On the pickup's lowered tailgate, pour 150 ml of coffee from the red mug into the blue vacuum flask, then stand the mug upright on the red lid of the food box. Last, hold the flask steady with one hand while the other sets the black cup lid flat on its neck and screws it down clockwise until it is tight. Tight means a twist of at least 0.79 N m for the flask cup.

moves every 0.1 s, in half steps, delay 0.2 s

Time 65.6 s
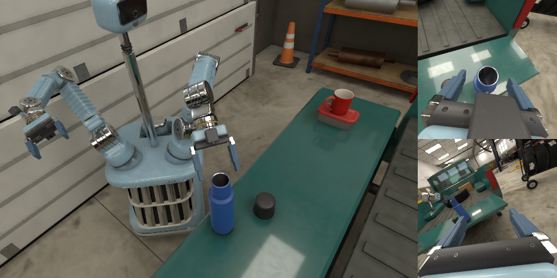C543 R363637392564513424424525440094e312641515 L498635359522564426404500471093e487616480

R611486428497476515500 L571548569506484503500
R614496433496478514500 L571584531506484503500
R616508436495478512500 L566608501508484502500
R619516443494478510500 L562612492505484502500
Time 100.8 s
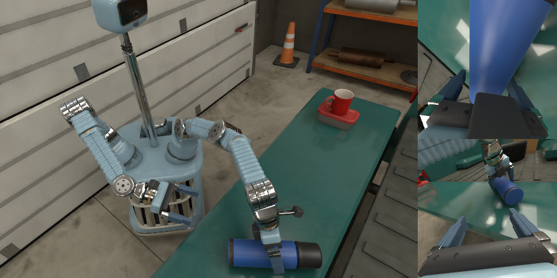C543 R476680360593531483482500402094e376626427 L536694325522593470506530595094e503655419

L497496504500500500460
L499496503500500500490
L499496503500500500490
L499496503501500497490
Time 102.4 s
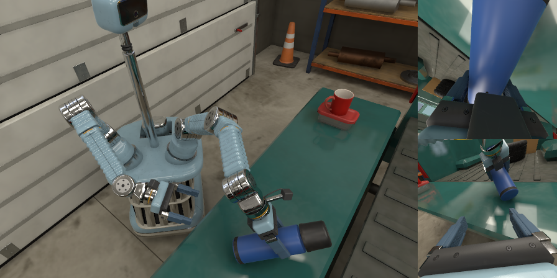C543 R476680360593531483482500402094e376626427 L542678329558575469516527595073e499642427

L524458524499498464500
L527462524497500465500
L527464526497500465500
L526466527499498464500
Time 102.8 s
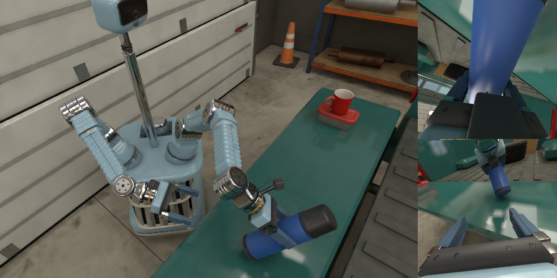C543 R476680360593531483482500402094e376626427 L547672332574560469520524595073e497638431

L526468527499498464500
L528472528499498464500
L532472531499498464500
L532476531500498466500
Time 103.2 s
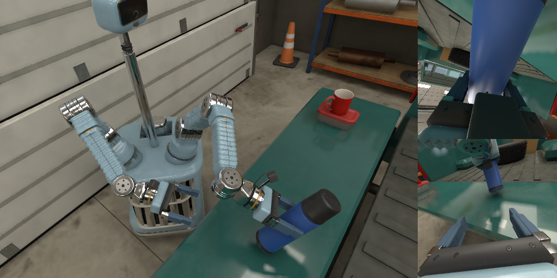C543 R476680360593531483482500402094e376626427 L553666338588536469526518595073e496634436

L532478531500498466500
L532480531499498464500
L533484532499498464500
L534488534499498464500
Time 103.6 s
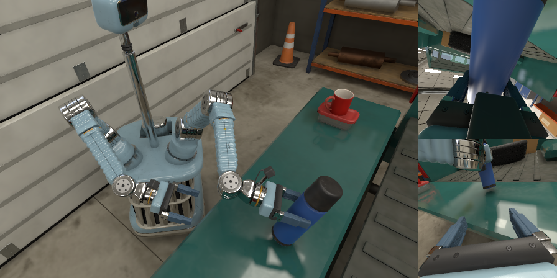C543 R476680360593531483482500402094e376626427 L560662344594513470528512595073e497632438

L534490534500498466500
L533492532500498466500
L528494528500498470500
L521498523499498478500
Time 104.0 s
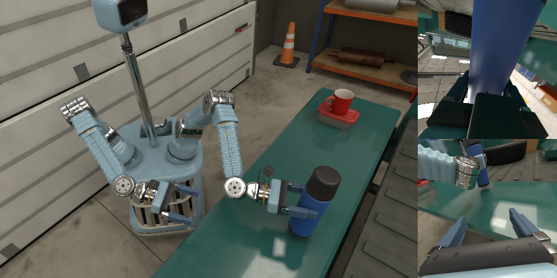C543 R476680360593531483482500402094e376626427 L567661350595490471529505595073e499633439

L510504515500498487500
L506512511500498491500
L503514505
L502512504
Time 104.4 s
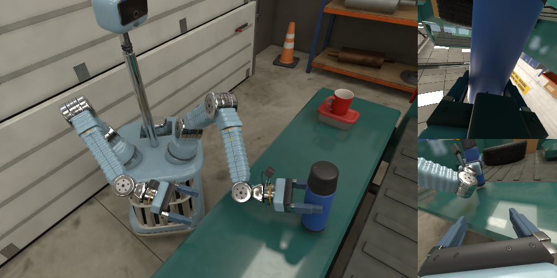C543 R476680360593531483482500402094e376626427 L571662353593477472529501596073e500635437

L498502501
hold
hold
hold
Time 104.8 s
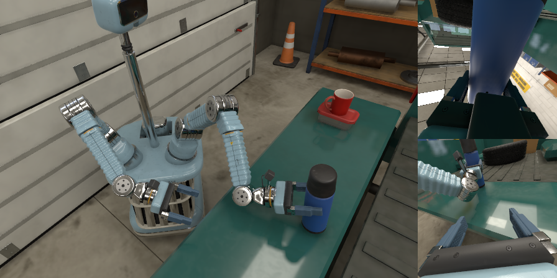C543 R476680360593531483482500402094e376626427 L572665354593476473528500596073e501636436

hold
L498494501
L501496502501500502500
L504496500501502506500
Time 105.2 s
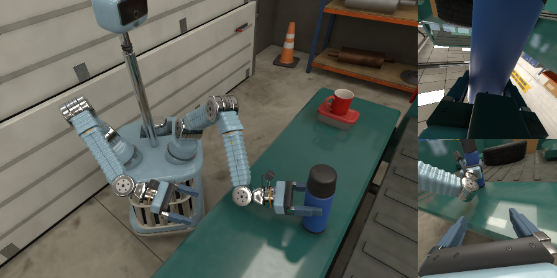C543 R476680360593531483482500402094e376626427 L572665354593476473528500596073e501636436

L507498501503502510500
L507498501503500510500
L506498499503500510500
L504498500502500508500
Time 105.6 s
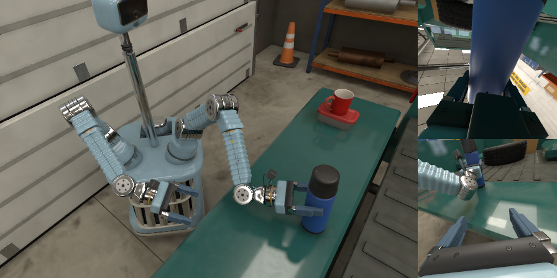C543 R476680360593531483482500402094e376626427 L573665353594481471529500596073e501635438

L503498501500500504500
hold
L498498501500500500521
L498496501500500500500
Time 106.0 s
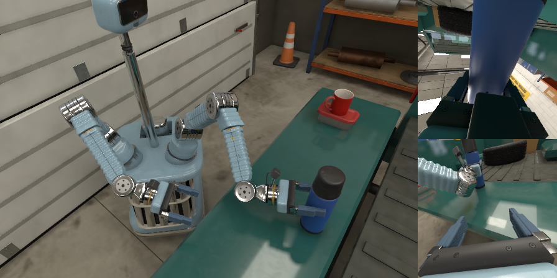C543 R476680360593531483482500402094e376626427 L574666353595486472529501596073e501635438

hold
hold
L496496502
hold
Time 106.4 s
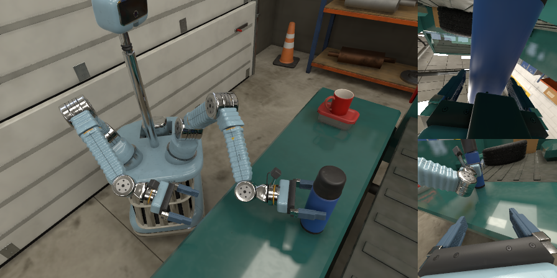C543 R476680360593531483482500402094e376626427 L574666353595487472529501596094e501635438

hold
hold
L487492505501500502500
L473486510502500504500
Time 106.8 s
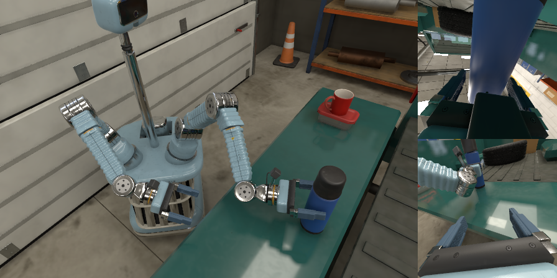C543 R476680360593531483482500402094e376626427 L574666353595487472529501596094e501635438

L454474515502500508500
L443466521504500512500
L440452532506502515500
L447442542507506517500
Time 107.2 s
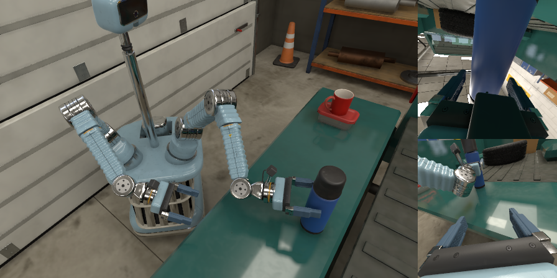C543 R476680360593531483482500402094e376626426 L568663355595491471529501596094e498630443

L456434548506510520500
L463434549508512519500
L473444539506510515500
L482462525503506510500
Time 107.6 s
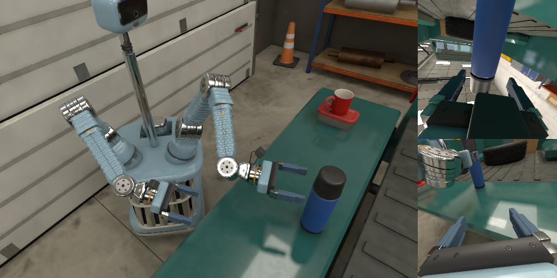C543 R476680360593531483482500402094e376626426 L558653363594503466534500594094e494621460

L490482512
L497492506501502502500
hold
hold
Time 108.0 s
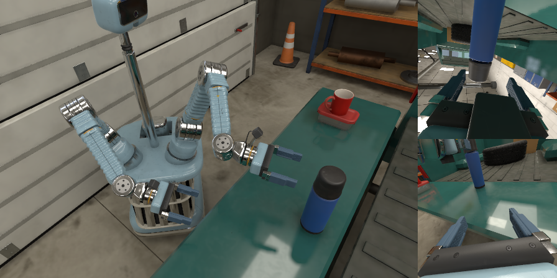C543 R476680360593531483482500402094e376626426 L555647368592510463538500593094e493619467

hold
hold
hold
hold
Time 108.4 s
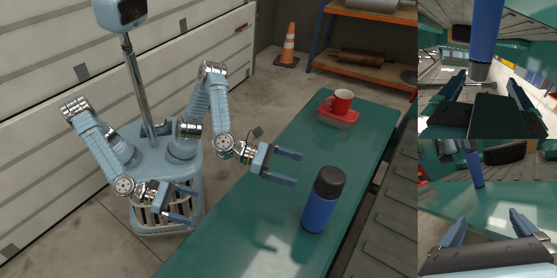C543 R476680360593531483482500402094e376626426 L555647368592510462538500592094e493619467

hold
hold
hold
hold
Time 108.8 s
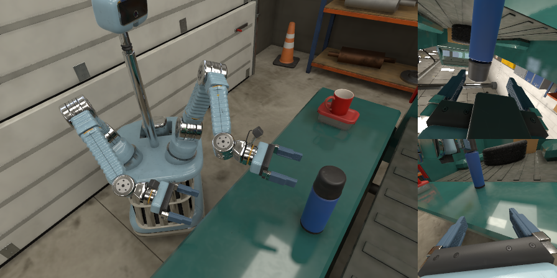C543 R476680360593531483482500402094e376626426 L555647368592510462538500592094e493619467

hold
hold
hold
hold
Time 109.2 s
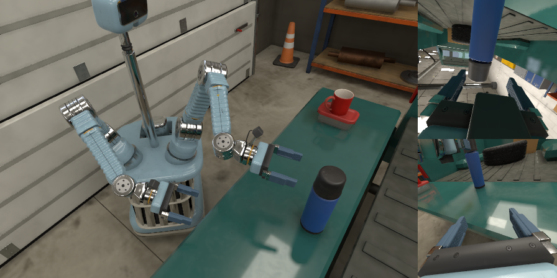C543 R476680360593531483482500402094e376626426 L555647368592510462538500592094e493619467

hold
hold
hold
hold
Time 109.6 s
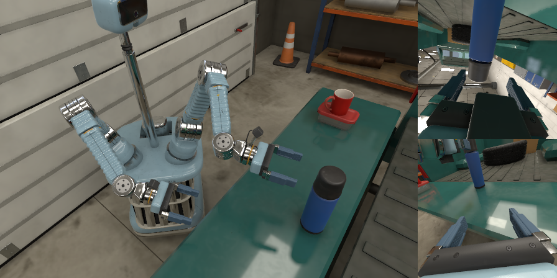C543 R476680360593531483482500402094e376626426 L555647368592510462538500592094e493619467

done
